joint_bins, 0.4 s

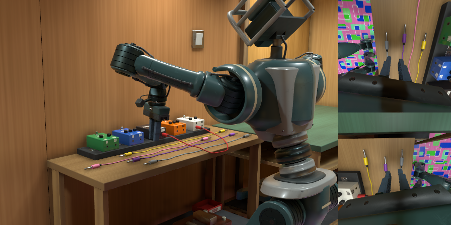R joints 119 70 -122 113 -88 84 -62, 409 -358 94, 4 -8 -100, -98 -21 -2, 20. L joints 117 43 -120 117 -82 73 -35, 412 183 93, 6 5 -100, 97 -22 5, 20. Torso joints 365. Base. Camera -709 1243 465, 69 -70 -18, -71 -70 1

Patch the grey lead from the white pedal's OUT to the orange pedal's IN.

120 142 122 134 115 125 163 47 123 138 116 137 120 131 164 47 128 128 128 128
